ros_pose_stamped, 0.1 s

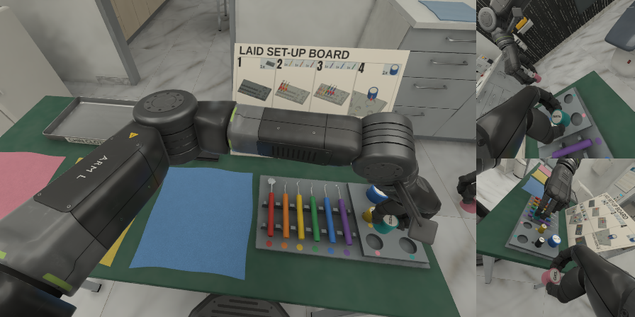R 356 -471 104, 0 0 -100, 34 94 0, 25, tips 15 26 124, 24 66 125, 7 66 125, -10 42 56, -22 42 51. L 294 -271 104, 0 0 -100, -8 100 0, 24, tips 14 -26 124, 25 -66 126, 6 -65 125, -10 -43 56, -22 -42 51. Base. Head 6 49. Camera 93 2 516, 62 7 -78, 10 -100 -1
right_pose: {position: {x: 0.3564, y: -0.4710, z: 0.1041}, orientation: {x: -0.174, y: -0.985, z: 0.000, w: 0.001}}
right_gripper: {position: 0.0248}
right_thumb: {thumb_x: 0.0150, thumb_y: 0.0261, thumb_z: 0.1241}
right_index: {index_x: 0.0237, index_y: 0.0660, index_z: 0.1251}
right_middle: {middle_x: 0.0067, middle_y: 0.0658, middle_z: 0.1252}
right_ring: {ring_x: -0.0097, ring_y: 0.0422, ring_z: 0.0559}
right_little: {little_x: -0.0219, little_y: 0.0420, little_z: 0.0509}
left_pose: {position: {x: 0.2943, y: -0.2712, z: 0.1038}, orientation: {x: 0.042, y: -0.999, z: 0.002, w: 0.001}}
left_gripper: {position: 0.0244}
left_thumb: {thumb_x: 0.0144, thumb_y: -0.0259, thumb_z: 0.1244}
left_index: {index_x: 0.0246, index_y: -0.0659, index_z: 0.1258}
left_middle: {middle_x: 0.0056, middle_y: -0.0648, middle_z: 0.1252}
left_ring: {ring_x: -0.0099, ring_y: -0.0428, ring_z: 0.0561}
left_little: {little_x: -0.0218, little_y: -0.0417, little_z: 0.0508}
base: {forward: 0.0000, left: 0.0000, turn_left: 0.000}
head: {pan: 0.098, tilt: 0.850}

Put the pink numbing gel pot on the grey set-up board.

right_pose: {position: {x: 0.3555, y: -0.4712, z: 0.1044}, orientation: {x: -0.174, y: -0.985, z: 0.000, w: 0.001}}
right_gripper: {position: 0.0101}
right_thumb: {thumb_x: 0.0158, thumb_y: 0.0400, thumb_z: 0.1206}
right_index: {index_x: 0.0226, index_y: 0.0593, index_z: 0.1233}
right_middle: {middle_x: 0.0063, middle_y: 0.0580, middle_z: 0.1224}
right_ring: {ring_x: -0.0098, ring_y: 0.0420, ring_z: 0.0564}
right_little: {little_x: -0.0215, little_y: 0.0416, little_z: 0.0514}
left_pose: {position: {x: 0.2933, y: -0.2714, z: 0.1042}, orientation: {x: 0.042, y: -0.999, z: 0.002, w: 0.001}}
left_gripper: {position: 0.0094}
left_thumb: {thumb_x: 0.0159, thumb_y: -0.0405, thumb_z: 0.1204}
left_index: {index_x: 0.0229, index_y: -0.0562, index_z: 0.1230}
left_middle: {middle_x: 0.0056, middle_y: -0.0606, middle_z: 0.1239}
left_ring: {ring_x: -0.0100, ring_y: -0.0430, ring_z: 0.0561}
left_little: {little_x: -0.0214, little_y: -0.0417, little_z: 0.0507}
base: {forward: -0.0024, left: -0.0273, turn_left: -0.011}
head: {pan: 0.101, tilt: 0.849}
